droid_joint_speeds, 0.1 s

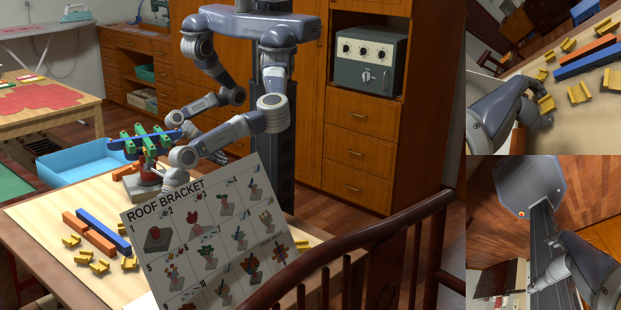R joints -3 -34 9 112 39 -115 77, 85 -81 763, -42 90 -13, -31 -27 -91, 96, tips 15 -12 123, 21 106 124, 4 106 125, -13 107 122, -28 104 102. L joints 37 76 -94 43 62 -43 36, 708 361 835, 2 0 -100, -96 -28 -2, 45, tips 15 -17 124, 24 -77 125, 6 -77 125, -10 -40 66, -21 -39 60. Torso joints 559. Base. Camera 1363 1392 1606, -62 -68 -40, -73 68 -3

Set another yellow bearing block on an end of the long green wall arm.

[0.00, 0.00, 0.00, 0.00, 0.00, 0.00, 0.00, 0.00, 0.000, 0.000, 0.000, 0.000, 0.000, 0.000, 0.000, 0.000, 0.000, 0.000, 0.000, 0.000, 0.000, 0.000, 0.000, -0.02, -0.02, 0.00, -0.04, 0.00, 0.02, -0.01, 0.53, 0.000, 0.000, 0.000, 0.000, 0.000, 0.000, 0.000, 0.000, 0.000, 0.000, 0.000, 0.000, 0.000, 0.000, 0.000, 0.000, 0.000, 0.000, 0.00]
